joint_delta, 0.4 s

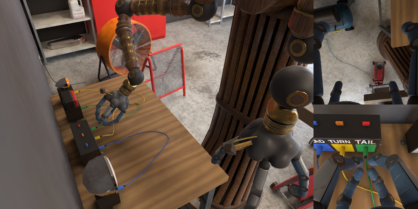R joints 70 85 -135 129 1 -61 -121, 612 -350 78, 72 -8 -69, -56 -65 -51, 22, tips 0 -20 179, 21 0 179, 0 21 179, -20 0 179. L joints 83 97 -82 133 -80 91 -12, 467 384 356, -1 0 -100, 46 -89 0, 195, tips 0 110 179, 110 0 179, 0 -110 179, -110 0 179. Torso joints 408. Camera 890 531 898, -44 -63 -63, -81 58 -1

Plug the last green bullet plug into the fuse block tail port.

R502518509521514493500508t500494500i506500500m500505500r494500500 L500500500500500500500500
